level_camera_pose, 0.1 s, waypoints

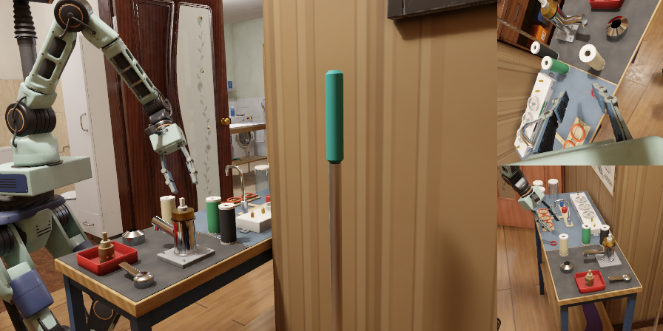R -212 242 1147, 33 83 -45, -93 37 0, 57. Camera 365, -1 17 99, 100 5 0
R447560537533583455407537500057

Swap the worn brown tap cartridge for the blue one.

R447570538536579450414507449057
